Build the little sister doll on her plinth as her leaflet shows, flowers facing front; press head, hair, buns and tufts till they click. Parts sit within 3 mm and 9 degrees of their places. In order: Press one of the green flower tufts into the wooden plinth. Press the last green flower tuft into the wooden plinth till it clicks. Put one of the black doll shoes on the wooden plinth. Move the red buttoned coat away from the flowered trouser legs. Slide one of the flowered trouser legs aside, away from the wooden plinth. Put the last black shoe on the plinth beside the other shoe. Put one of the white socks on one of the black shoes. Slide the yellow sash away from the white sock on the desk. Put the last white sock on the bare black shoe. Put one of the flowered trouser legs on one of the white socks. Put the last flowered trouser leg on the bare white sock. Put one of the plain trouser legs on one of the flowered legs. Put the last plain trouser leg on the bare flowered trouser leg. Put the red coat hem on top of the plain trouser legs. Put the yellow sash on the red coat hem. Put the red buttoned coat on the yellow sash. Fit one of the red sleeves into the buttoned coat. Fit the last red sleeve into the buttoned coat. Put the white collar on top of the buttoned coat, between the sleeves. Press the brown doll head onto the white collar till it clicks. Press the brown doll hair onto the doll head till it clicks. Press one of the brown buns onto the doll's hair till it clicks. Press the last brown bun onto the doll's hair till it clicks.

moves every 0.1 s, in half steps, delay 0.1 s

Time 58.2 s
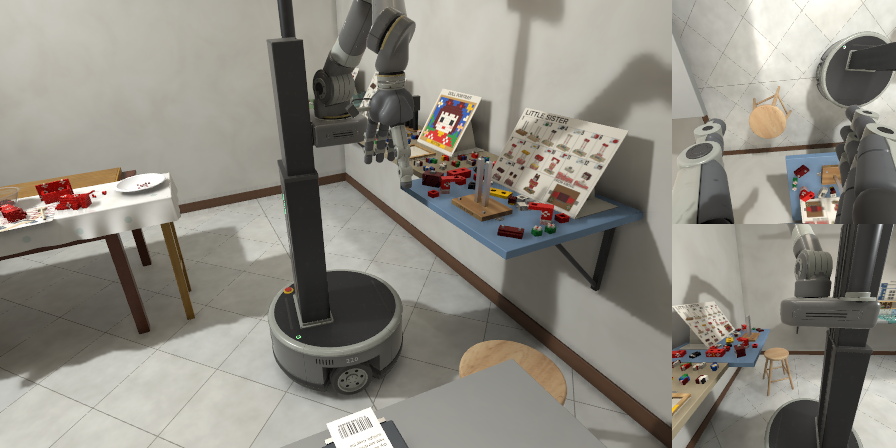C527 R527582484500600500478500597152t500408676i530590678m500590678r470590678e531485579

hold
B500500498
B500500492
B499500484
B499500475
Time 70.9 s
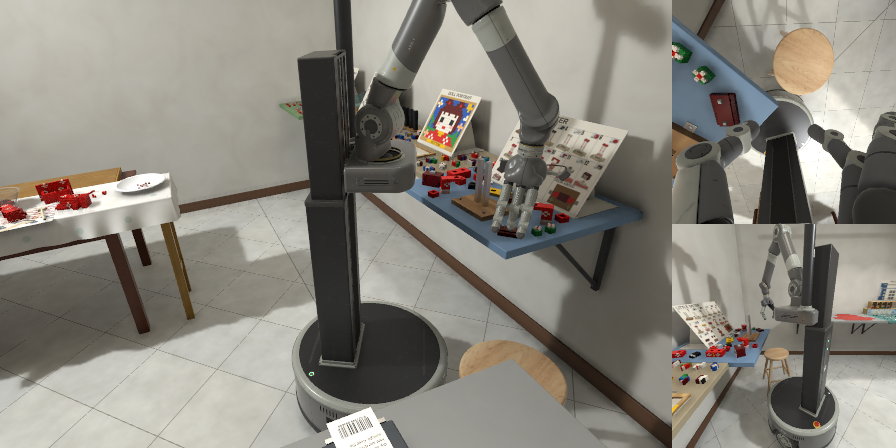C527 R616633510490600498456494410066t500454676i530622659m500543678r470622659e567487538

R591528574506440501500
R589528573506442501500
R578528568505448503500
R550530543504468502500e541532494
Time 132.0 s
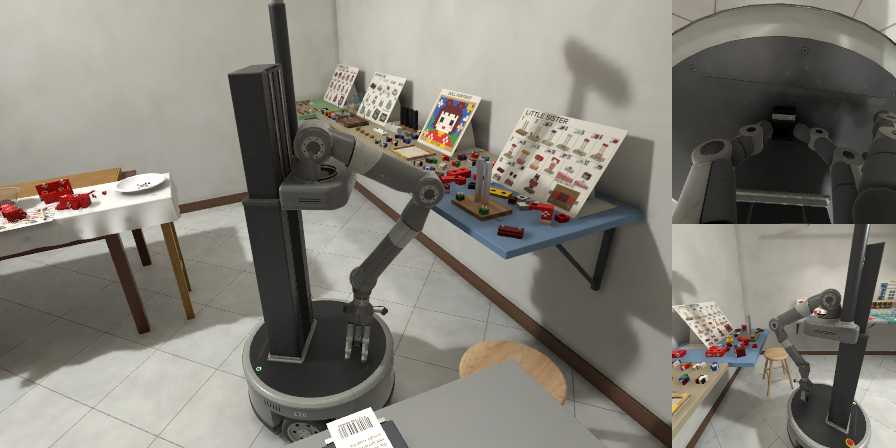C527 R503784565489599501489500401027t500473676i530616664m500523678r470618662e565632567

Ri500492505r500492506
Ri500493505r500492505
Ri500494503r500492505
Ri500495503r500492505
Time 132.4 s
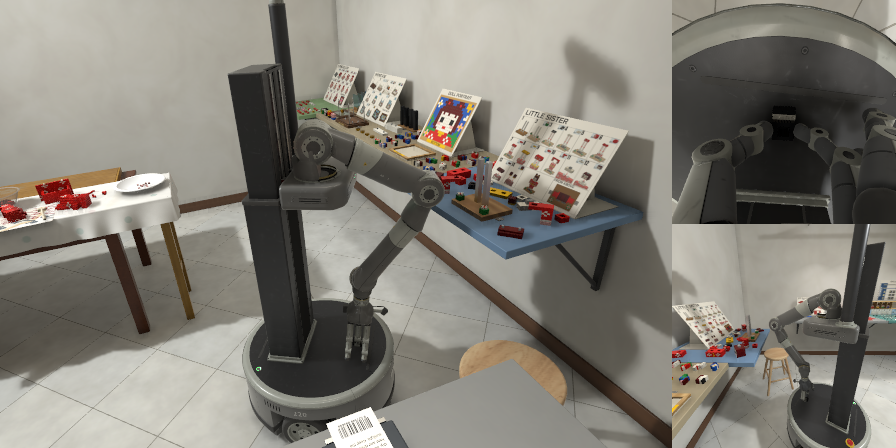C527 R503784565489599501489500401027t500473676i530607670m500523678r470608669e565632567

Rr500492504
Ri500496502r500494503
hold
Rr500497501
Ri500497501r500498501
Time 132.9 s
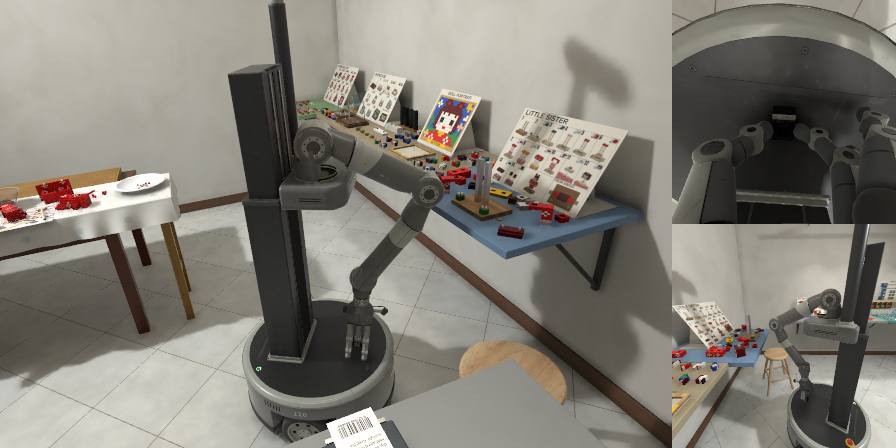C527 R503784565489599501489500401027t500473676i530600674m500523678r470598675e565632567

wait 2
R500496500
R500494500
R500492500
R500490500
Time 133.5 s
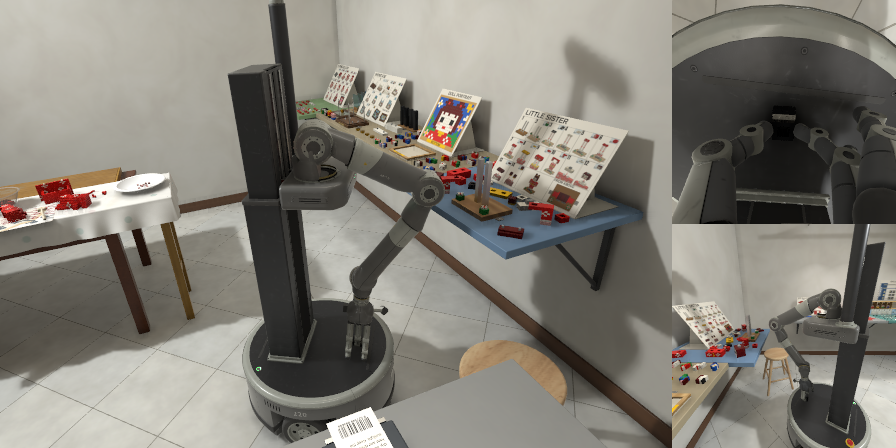C527 R503783565489599501489500401027t500473676i530598675m500523678r470598675e565632567

R500490500
R500488500
R500484500
R500482500
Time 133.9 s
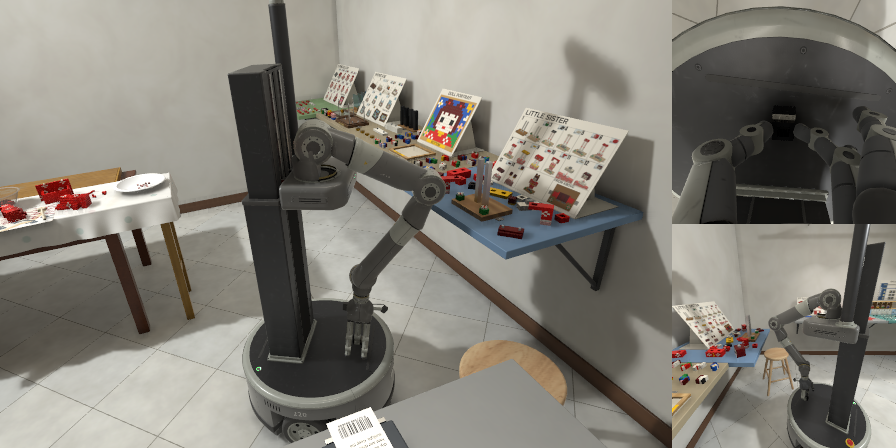C527 R503781565489599501489500401027t500473676i530598675m500523678r470598675e566630566

R500480500
R500480500e506486505
R500486500
R500492500
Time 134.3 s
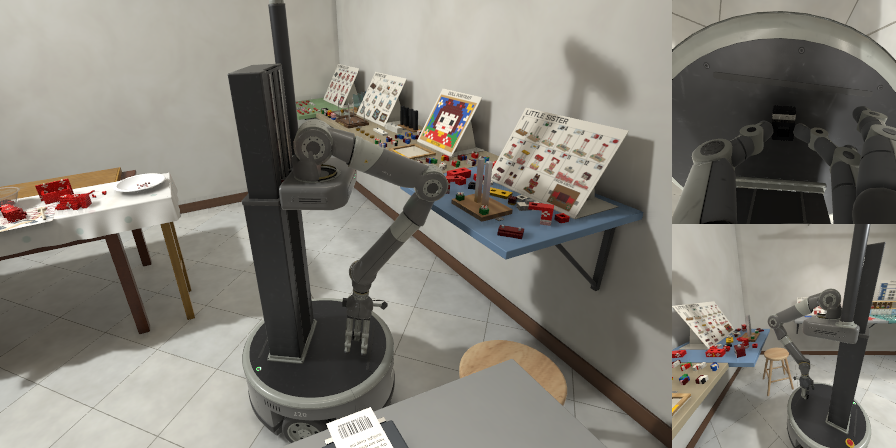C527 R503776565489599501489500401027t500473676i530598675m500523678r470598675e567627567

R500494500
R500498500
hold
hold
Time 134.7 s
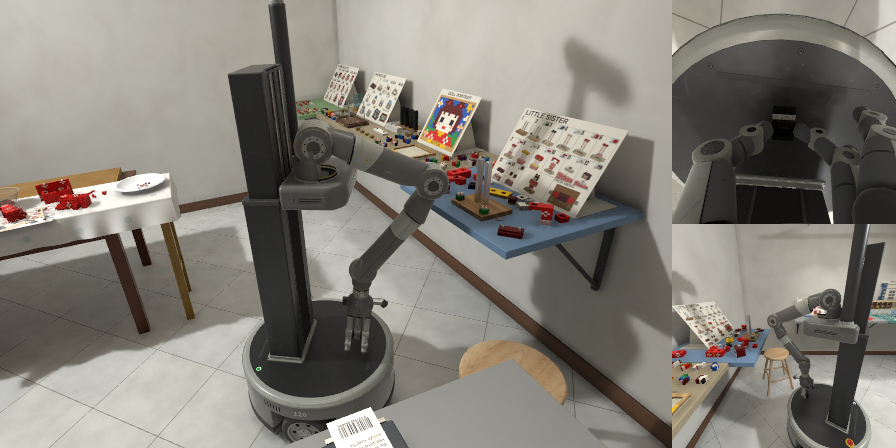C527 R503775565489599501489500401027t500473676i530598675m500523678r470598675e568626567

R501496498
R503492499
R504488500
R505484498501500503500
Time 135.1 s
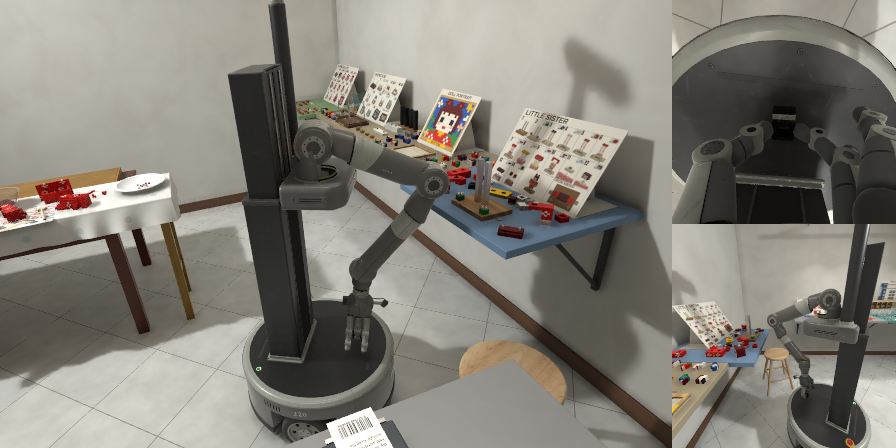C527 R503774565489599501489500401027t500473676i530598675m500523678r470598675e568625567

R508476497
R511468496501500503500
R513462495500500504500
R515458496502500505500e514452498
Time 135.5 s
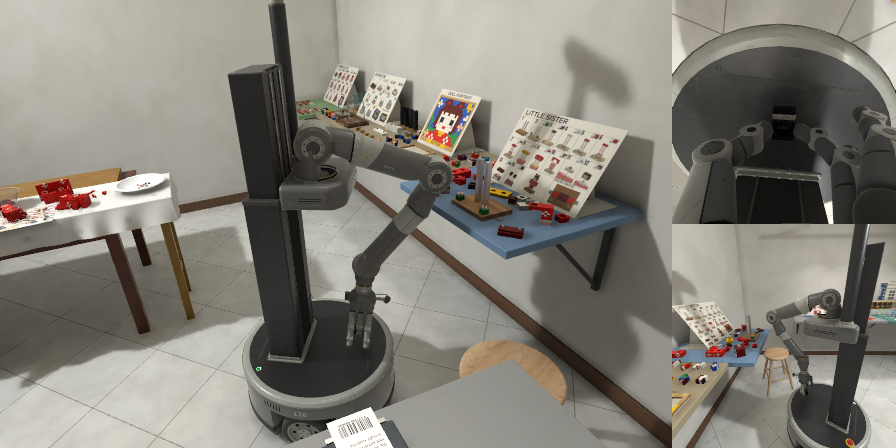C527 R505768565487599501489500401027t500473676i530598675m500523678r470598675e570620565

R521452495502500505500e515442496
R526446493499500506500
R530438493501500507500
R537434494501500507500
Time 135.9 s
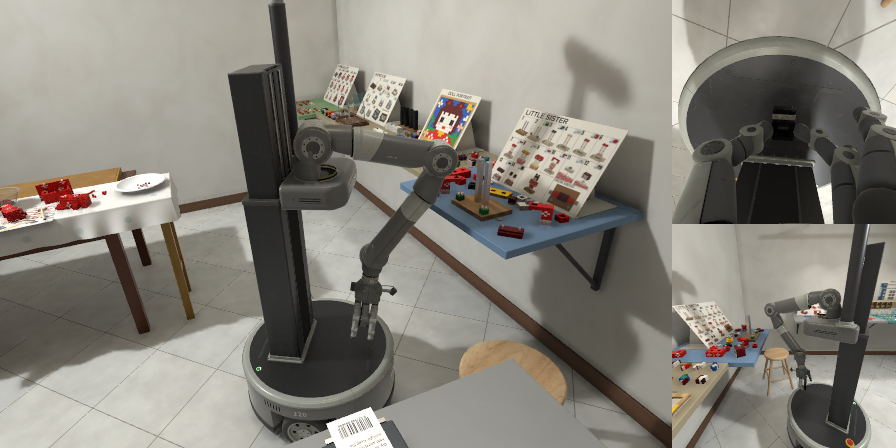C527 R510757563483599502489500401027t500473676i530598675m500523678r470597675e573607565

R542432492501500507500
R542432492501500507500
R539430493502502505500
R539430493500502504500
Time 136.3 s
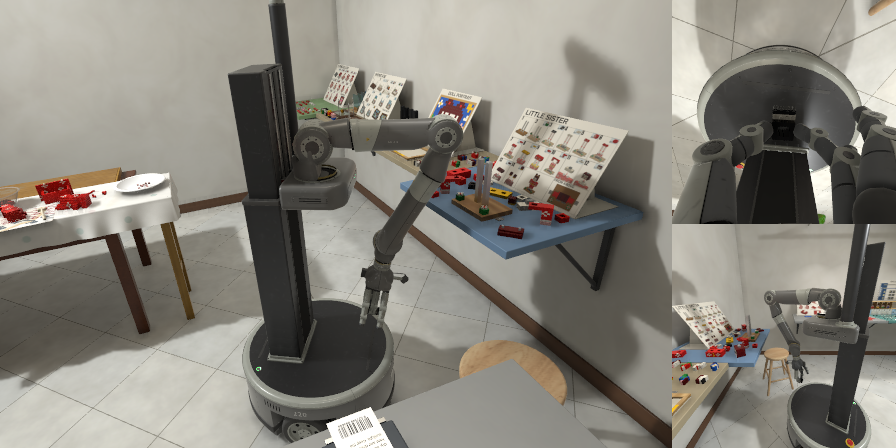C527 R519741562479598503488500401027t500473676i530598675m500523678r470597675e575587561

R539430493500502504500
R537428494
R534426494501502503500
R534426494
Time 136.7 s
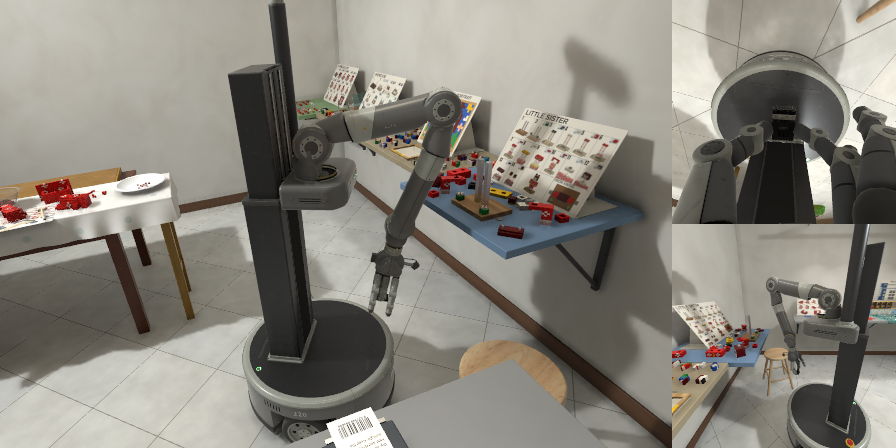C527 R527725560477597503487500401027t500473676i530598675m500523678r470597675e572566557

R534426494499502502500
R532426494499504502500
R531426495500506500500
R531426495500506500500
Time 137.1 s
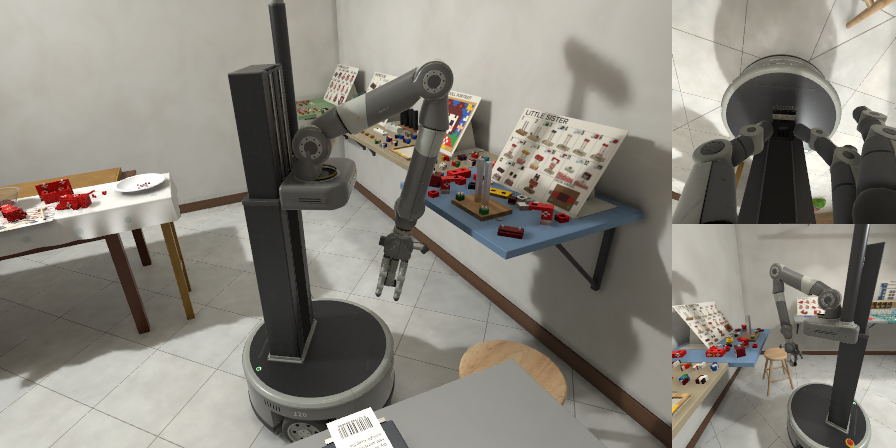C527 R534709559476597503484499401027t500473676i530598675m500523678r470597675e565546555

R529426494497510501500
R529426494496512500500e444424497
R529426494496514498500e440428495
R529424492496518498500e437430502
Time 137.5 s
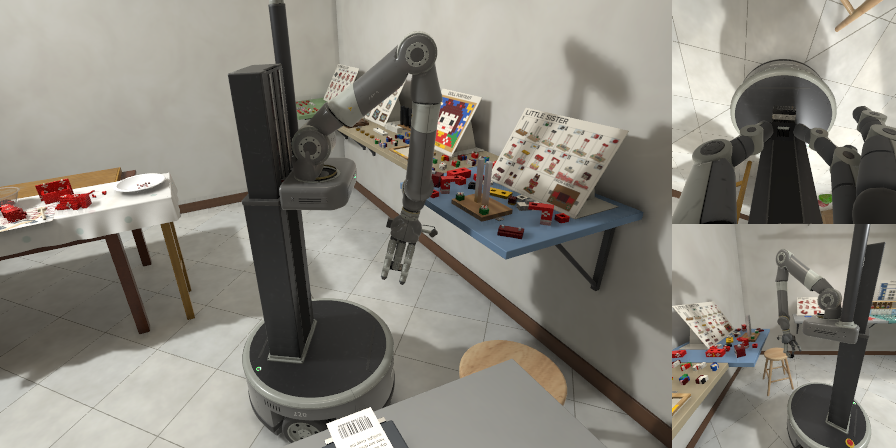C527 R541692557477597502477497403027t500473676i530598675m500523678r470597675e553528554

R526424493494524499500e436434508
R526424493494526499500e433438514
R526424493493530496500e430442519
R526424493491534496500e429446523
